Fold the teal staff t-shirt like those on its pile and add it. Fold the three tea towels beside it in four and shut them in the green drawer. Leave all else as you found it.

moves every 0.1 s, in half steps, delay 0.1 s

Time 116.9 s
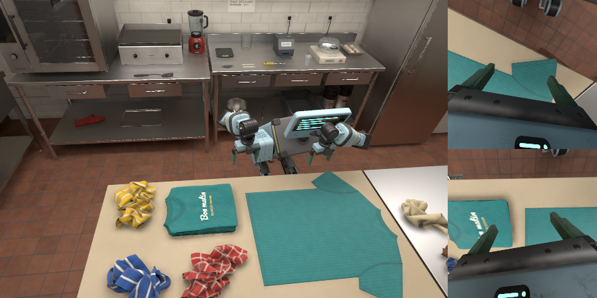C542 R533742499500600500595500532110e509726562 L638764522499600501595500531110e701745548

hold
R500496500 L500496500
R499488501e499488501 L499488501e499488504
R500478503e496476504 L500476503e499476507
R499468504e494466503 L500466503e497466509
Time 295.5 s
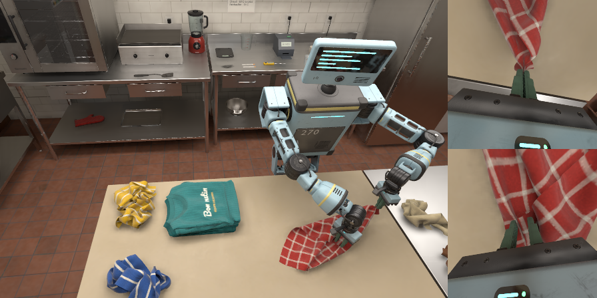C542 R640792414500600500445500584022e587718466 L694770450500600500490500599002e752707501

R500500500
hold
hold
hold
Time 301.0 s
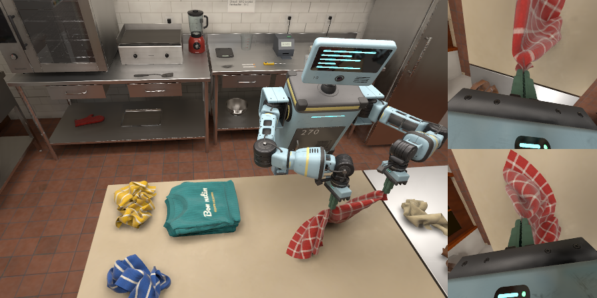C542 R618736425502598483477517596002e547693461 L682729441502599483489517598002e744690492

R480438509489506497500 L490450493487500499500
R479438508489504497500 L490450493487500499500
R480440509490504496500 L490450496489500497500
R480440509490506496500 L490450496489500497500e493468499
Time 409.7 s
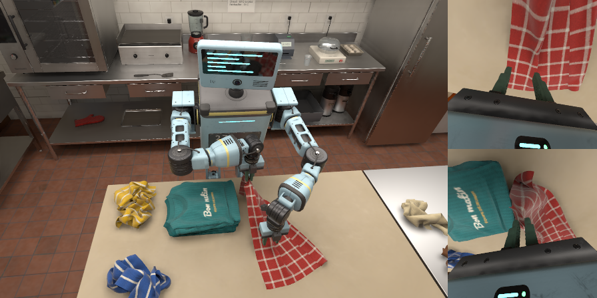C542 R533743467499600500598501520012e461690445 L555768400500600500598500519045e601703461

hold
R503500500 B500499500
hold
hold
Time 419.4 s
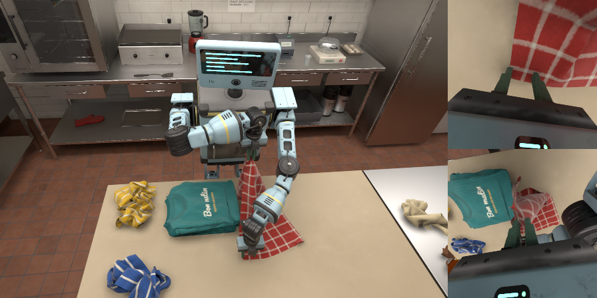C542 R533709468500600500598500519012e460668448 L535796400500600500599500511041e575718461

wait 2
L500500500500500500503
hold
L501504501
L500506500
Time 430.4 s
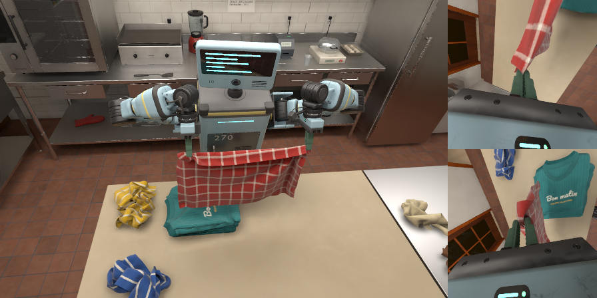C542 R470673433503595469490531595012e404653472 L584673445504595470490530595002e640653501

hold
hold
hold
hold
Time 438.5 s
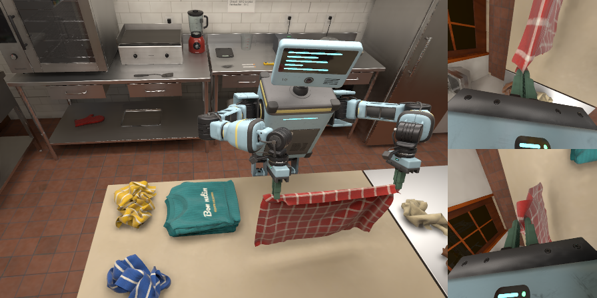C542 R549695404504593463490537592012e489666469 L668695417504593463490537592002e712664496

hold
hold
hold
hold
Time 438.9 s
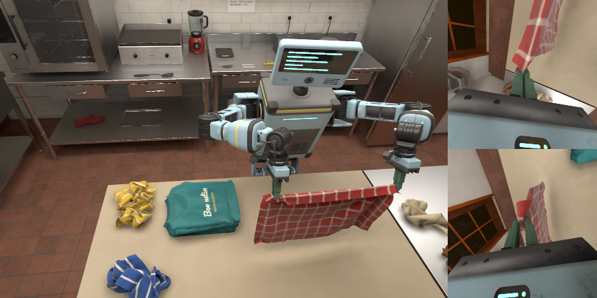C542 R549695404504593463490537592012e489666469 L668695417504593463490537592002e712664496

hold
hold
hold
hold
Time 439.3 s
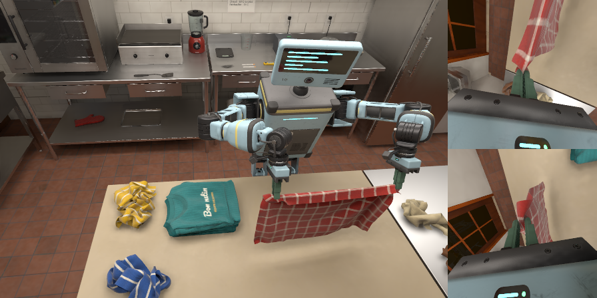C542 R549695404504593463490537592012e489666469 L668695417504593463490537592002e712664496

hold
hold
hold
hold
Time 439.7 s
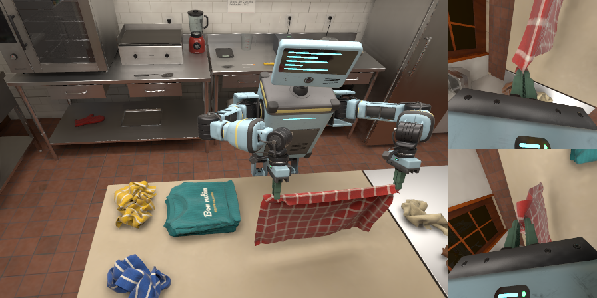C542 R549695404504593463490537592012e489666469 L668695417504593463490537592002e712664496

hold
hold
hold
hold
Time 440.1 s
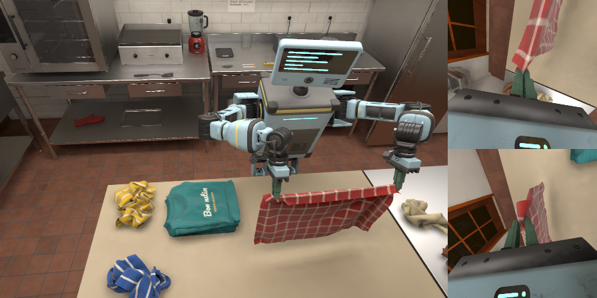C542 R549695404504593463490537592012e489666469 L668695417504593463490537592002e712664496

hold
hold
R499516507 L499516507501500501500
R499536516503500500500 L498536517
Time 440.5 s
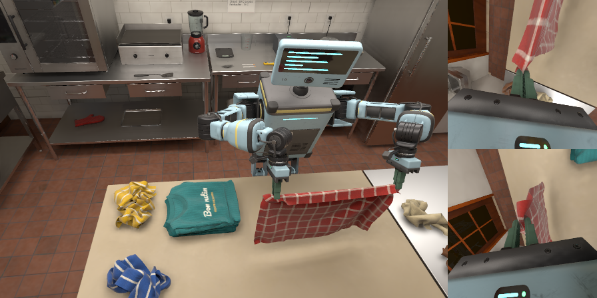C542 R549695404504593463490537592012e489666469 L668695417504593463490537592002e712664496

R498556528 L495556528504500501500
R495568540504500501500 L494566538506500500500
R494570550507500501500 L493570551508500500500
R494564558511500500500e473520513 L492564558510500501500
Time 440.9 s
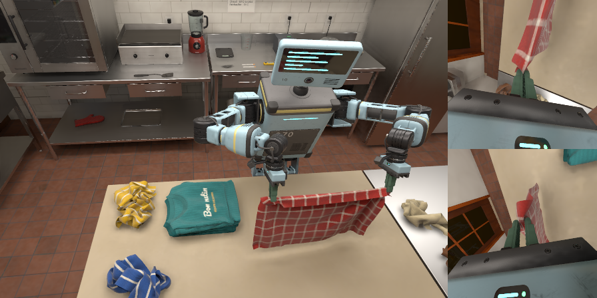C542 R548708412503594466490535593012e484671470 L666708424504594466490534593002e716669498

R493558565513500501500e475514515 L493558565511500503500
R492554570511500503500 L493554568511500503500
R490554571511500503500 L493554571513500501500e520514522
R490550568511500500500 L493550571513500501500
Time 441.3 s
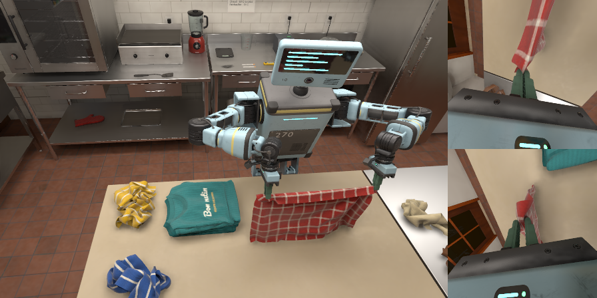C542 R547721426502596473490527596012e478675473 L665722439503596474490526596002e722674502

R490552568513500501500 L492550570511498503500
R490554568513500501500 L492554570513498501500
R490554568513500501500 L493554568513500501500
R490554568514500502500e485516513 L492554567514500502500
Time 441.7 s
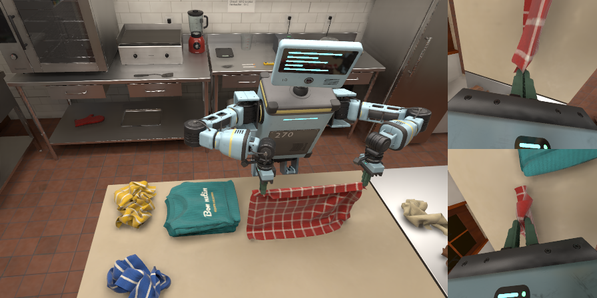C542 R545733442502598482490518598012e473680476 L663733455502598482489518598002e726678507

R493556568514498502500e488514510 L492556567514500502500
R492556567513498501500 L493556568514500502500
R490556568514500502500 L492556570516500501500
R493550565513500501500 L492550564513500501500
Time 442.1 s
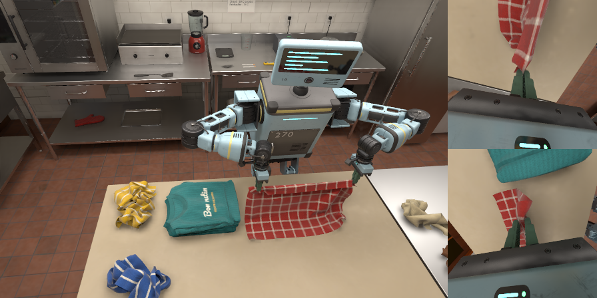C542 R543745457501600492489508599012e469685479 L662745470500600493489507599002e728683510

R494544552511500500500 L494542552510500501500e506514508
R495530537508500500500 L497530538507500501500e504508507
R498514520504500501500 L498516520504500501500
hold
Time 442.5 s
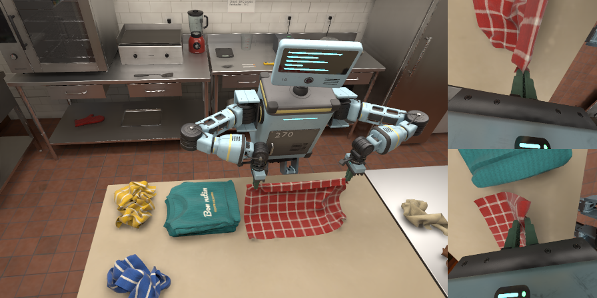C542 R542753467500600500489500599012e468689481 L660753480500600499489501599002e730687512

hold
R499500499
hold
hold
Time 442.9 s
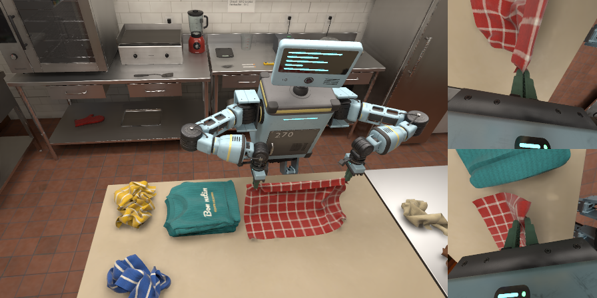C542 R542754468500600500489500599012e468690481 L660754481499600500489500599002e730687512

hold
hold
hold
hold
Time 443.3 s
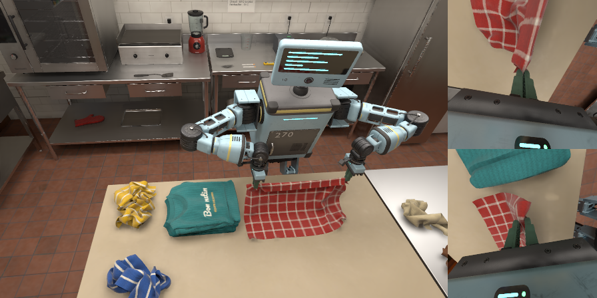C542 R542754468500600500489500599012e468690481 L660754480499600500489500599002e730687512

hold
hold
hold
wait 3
R499512499 L500512500
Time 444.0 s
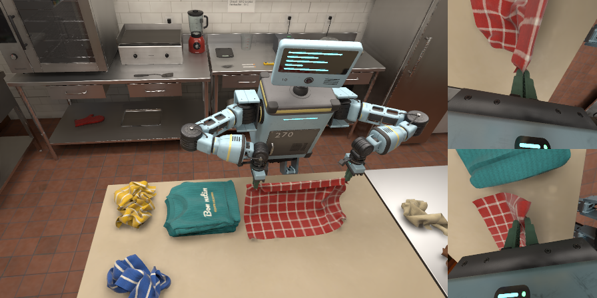C542 R542754468500600500489500599012e468690481 L660754480499600500489500599002e730687512

R498526496 L500526497
R497540492 L500538492501502499500
R497548483 L500546483
R499540469e508510491 L499538466
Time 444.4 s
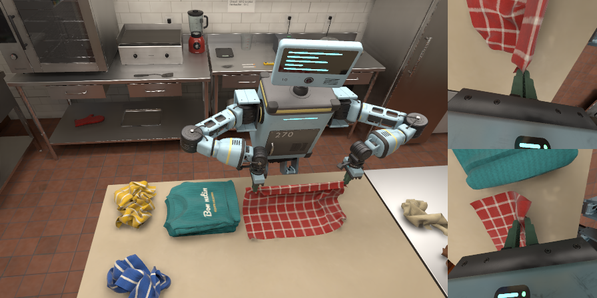C542 R542760466500600500489500599012e468692480 L660760479500600501490499599002e729689510

R502526455 L500526453
R503518448 L502520449
R503518448 L501518446
R503520448 L503518448e484502474
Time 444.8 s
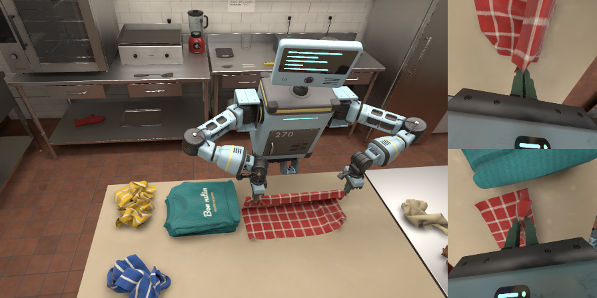C542 R542767456500600500489500599012e470694478 L660766469500600501490499599002e726692505

R503524448 L503524450e482502475
R503528450 L503528450
R503530453 L503530450
R503536456 L503536456
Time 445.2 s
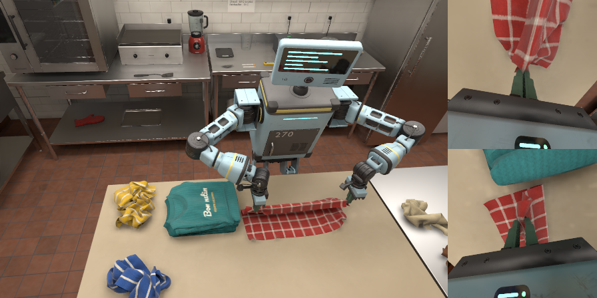C542 R542772445500600500489500599012e474696474 L661772458500600501490499599002e722693499

R503538459 L502536460
R503542465 L502542463
R502546469 L502546469
R501548473e521516487 L501548473
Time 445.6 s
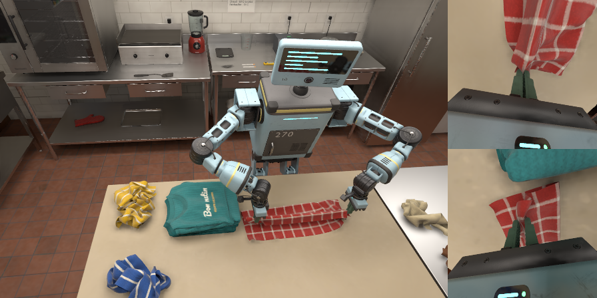C542 R543781436500600500489500599012e479701471 L661781449500600501490499599002e718698494

R502548477 L501548476
R501540484 L501542484
R500530492 L500530492
R500514494 L500514497
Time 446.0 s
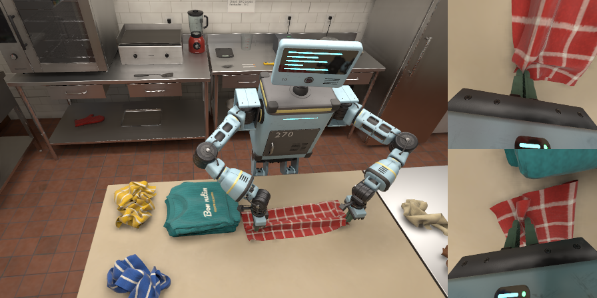C542 R543791432500600500489500599012e483705468 L661791445500600501490499599002e714703491

R501504499 L500504500
R501502501500500500495
hold
hold
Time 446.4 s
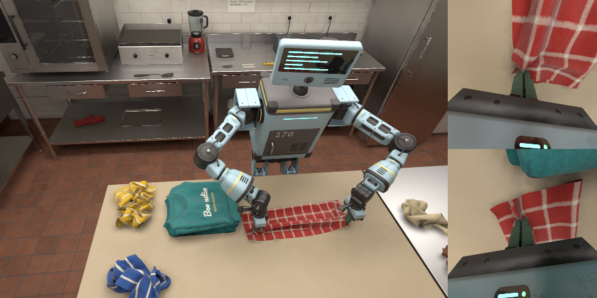C542 R543792431500600500489500599002e484706468 L661792445500600500490500599002e713704491

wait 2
R500502500500500500510 L501500499500500500510
R500502497501500499511 L501500496500500500511
R500502494 L501500493
R501500493500500500509 L500498492500498500509
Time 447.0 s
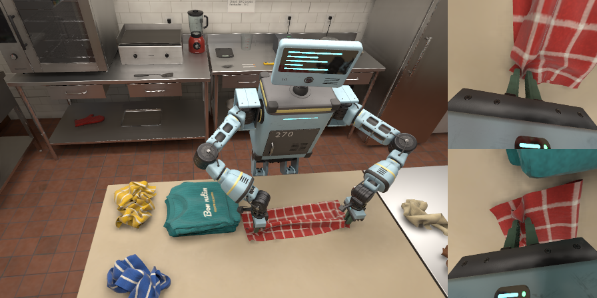C542 R543792431500600500489500599013e484706468 L661792444500600500490500599013e713704491

R501500493 L500500492
R501500493500500500509 L501500493500500500509
R501500493 L501500493
R501500493500500500505 L500500492500500500505
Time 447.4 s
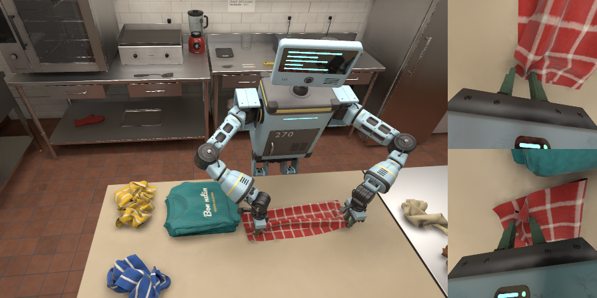C542 R543792430500600500489500599031e485706467 L662792443500600500489500599031e712704490

R501500493 L500500494
L501500496
R500500497
R499498499 L499498499
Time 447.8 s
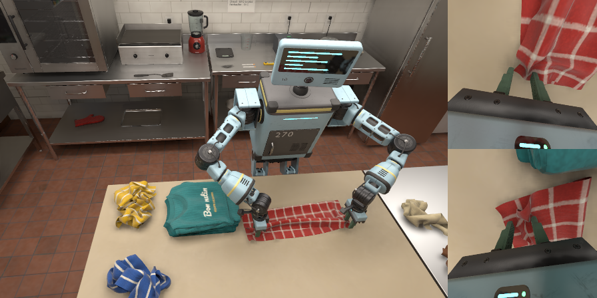C542 R544792428500600500489500599036e485706467 L662792441500600500489500599036e712705490

R500488500 L500488500
R500474500500500500503 L500474500500500500503
R499458499 L500458500500500500503e509472503
R499448499 L499446499
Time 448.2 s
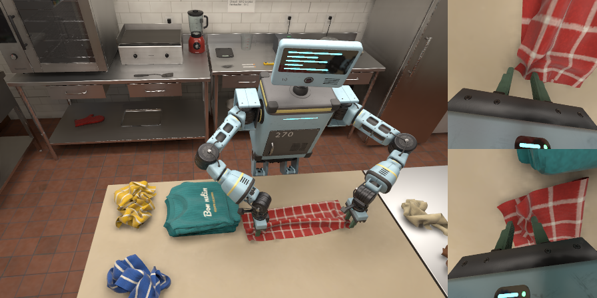C542 R544789428500600500489500599039e485705467 L662789441500600500489500599039e712703490

R500442497 L501442499
R500444497e494468500 L501444499
R500456500 L501456499
R500470500 L500468500500500500500
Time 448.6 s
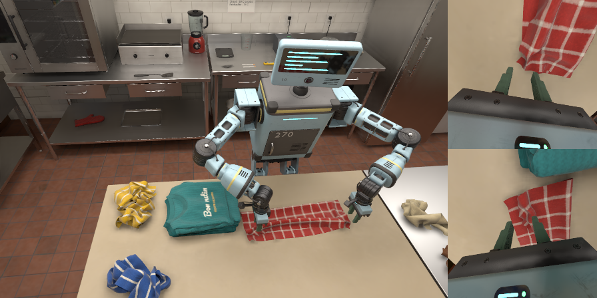C542 R543777428501600500489500599039e483699468 L662777441500600500489500599039e714697491

R500486500 L499484501
R501494499
hold
L501500499
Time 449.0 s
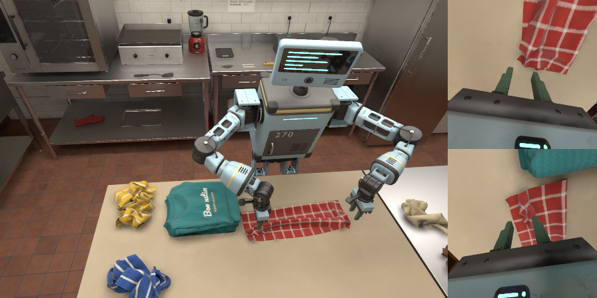C542 R544773428501600500489500599039e482697468 L662773441500600500489500599039e715695491

L499500499
R507504504 L483504500
R517508508 L465508502
R527514515 L445514506
R534516519500500500503 L429518507500500500503
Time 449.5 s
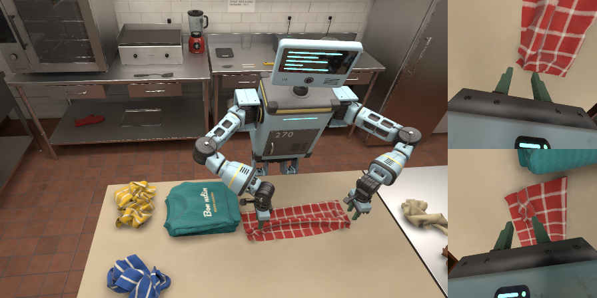C542 R545774428500600500489500599039e483698467 L658773441500600500489500599039e713695489

R539518520 L421518508e454508462
R540518519 L420518506e450508463
R539518517 L422518506e448512465
R537518519 L422518506
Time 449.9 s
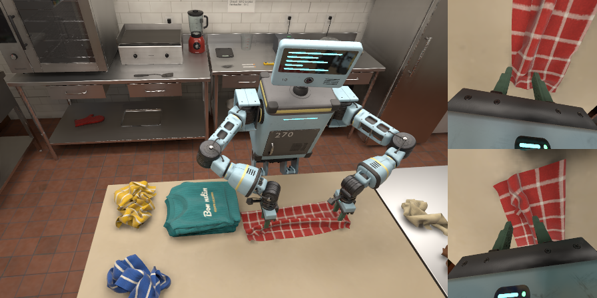C542 R554777432500600500489500599042e488700464 L641777442500600500489500599042e703698481

R537520522 L421520508
R537514519 L424516508499500501500
R530512515 L439512506
R523510511 L458510504
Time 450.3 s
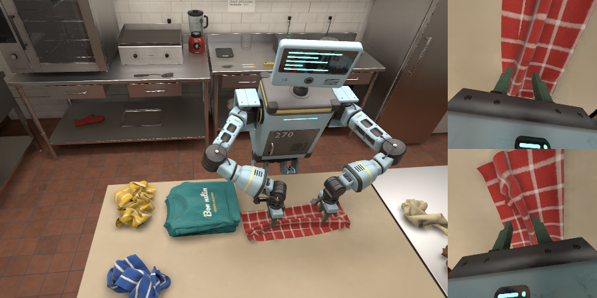C542 R562781436500600500489500599042e494703461 L624781444500600500489500599042e690701474

R511506505 L479506502
L493502502
hold
hold
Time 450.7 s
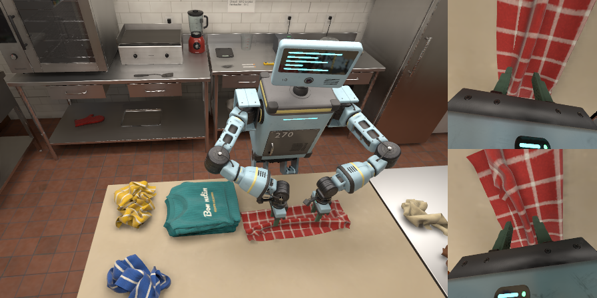C542 R565783438500600500489500599042e496704460 L618783445500600500489500599042e686703473

R500508500e504496498 L500508500
R499518501 L500518500
R499528501 L500530503
R499536504 L500536503
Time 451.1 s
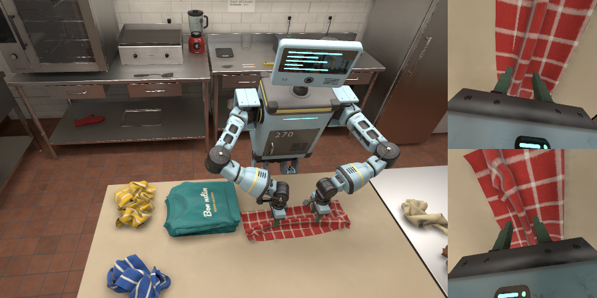C542 R565785438500600500489500599042e497704460 L618785445500600500489500599042e685704473

R499530504 L499532501
R500520503 L500522503
R501512501 L501512501
hold
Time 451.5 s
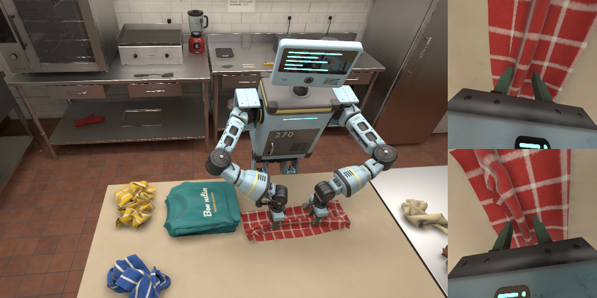C542 R565791439500600500489500599042e497708461 L618791446500600500489500599042e684708473

R500500500
hold
hold
hold
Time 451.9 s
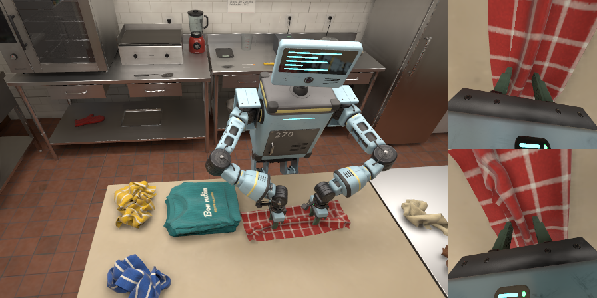C542 R565791439500600500489500599042e498708461 L618792445500600500489500599042e684708473

R500502500 L500502500
R500508500 L500508500
R500512500 L500512500
R500510500 L500510500
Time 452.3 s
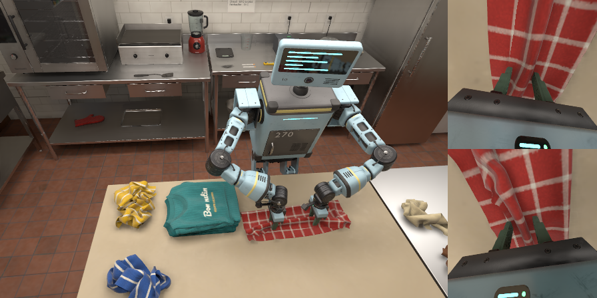C542 R565793439500600500489500599042e498708461 L618793445500600500489500599042e684709473

R500510500 L499510501
R500512500 L499512501
R500512500 L500512500
R500510500 L500510500
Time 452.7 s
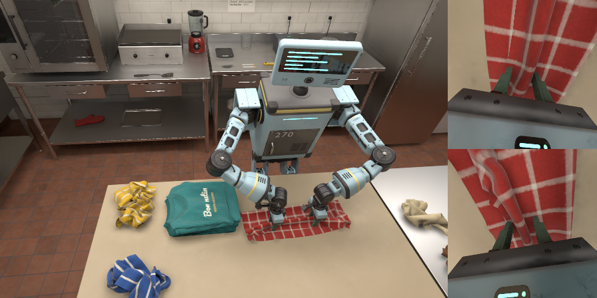C542 R565795439500600500489500599042e498710461 L618795446500600500489500599042e684710473

R500500500 L500500500
hold
hold
hold
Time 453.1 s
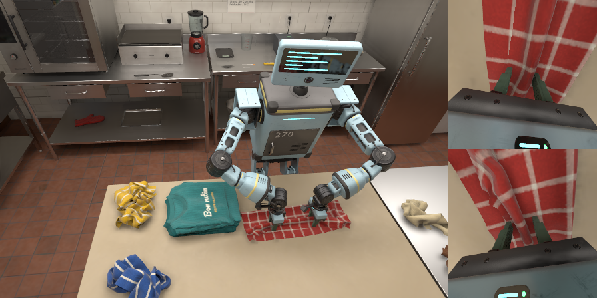C542 R565795439500600500489500599042e498710461 L618796446500600500489500599042e684711473

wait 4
R500502500 L500502500
R500504500 L500504500
L500506500
hold
R500504500500502500505
R501504499 L500504497500500500504
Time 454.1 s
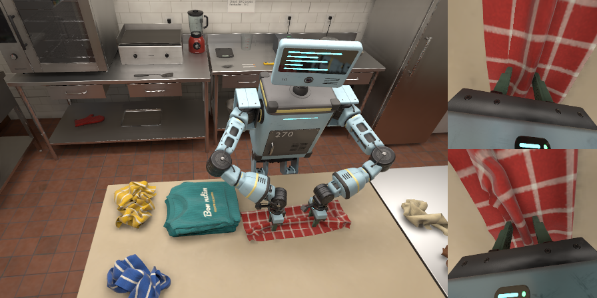C542 R565795439500600500489500599042e498710461 L618796446500600500489500599042e683711473

R501504496500500500506 L501504496500500500509
R501502496 L501504496
R500502494499500501505 L501502496500500500505
R501504493 L501502493
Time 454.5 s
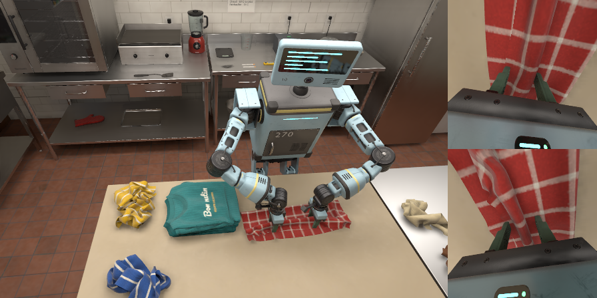C542 R565795438500600500490500599056e499710461 L618796445500600500489500599055e683711473

R501504493500500500505 L501502493500500500504
R500502492 L500504494
R500502494500500500505 L500504494500500500505
R501504493
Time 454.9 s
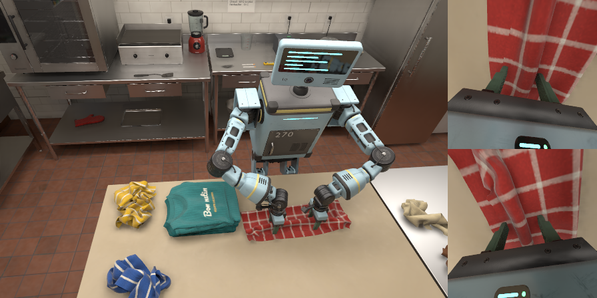C542 R565795437500600500490500599061e499710460 L618796444500600500489500599059e683711473

R501504493500500500505 L501504496500500500504
R500504494 L501504493
R500504494499500499505 L501504493501500499505
R500504492
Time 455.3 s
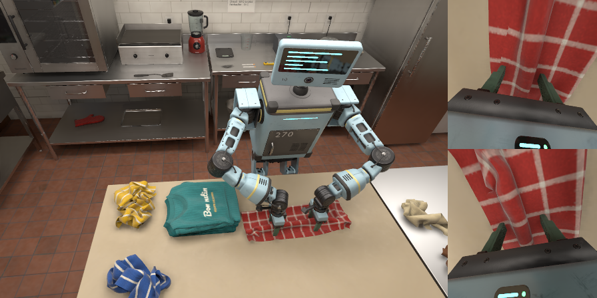C542 R565795436500600501490499599071e500710460 L618796443500600500489500599068e683711473

R500504492499500501505 L501504496500500500505
L503504494
R500504494500500500505 L503504494500500500504
R501504493 L501504493
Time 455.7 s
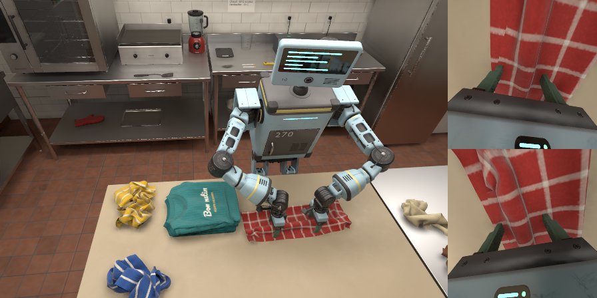C542 R565795435499600500490500599081e500710460 L618796442500600500489500599078e682711473

R500504494 L501504493
R500504494
hold
L501506499
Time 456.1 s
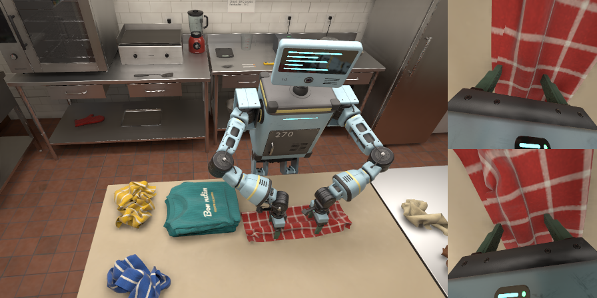C542 R565795434500600500490500600086e501711460 L618796441500600500490500599081e682711473

hold
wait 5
R500504500500500500504 L501504499500498500505
R500504497
R501504496500500500505 L503504497500500500504
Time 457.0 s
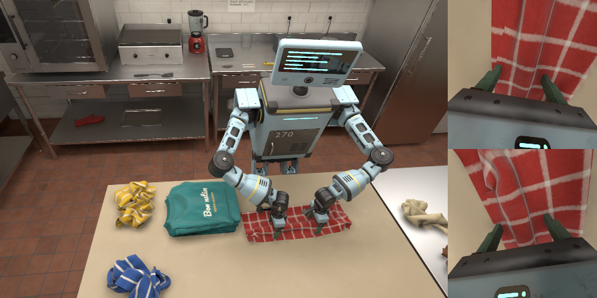C542 R565795434500600500490500600089e501711460 L618796441500600500489500599086e682711473

R500504494 L501504496
R498504496499500501503 L501506496500500500504
R500504494 L503504494
R500504494500500500504 L503504494501500499504
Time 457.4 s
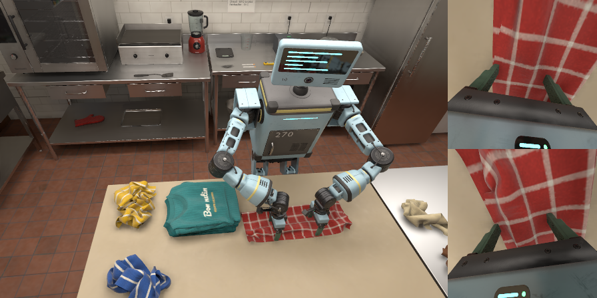C542 R565795433500600500490500600097e501711460 L619796440500600500489500599093e682711473

R500504494 L503506494
R500504494 L501506496
L500504497
hold
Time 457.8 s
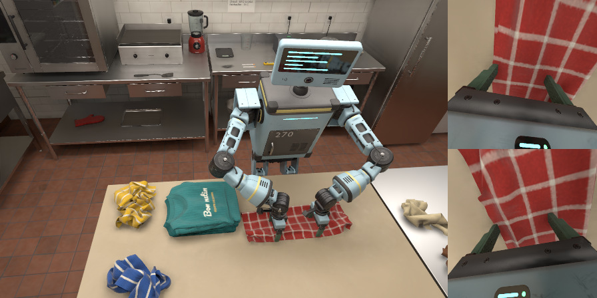C542 R565795432500600501490499600101e501711460 L619796439500600500489500599097e681711473

hold
R500492497 L501494499
R500478497 L501480499
R499462499497498500500 L500462500
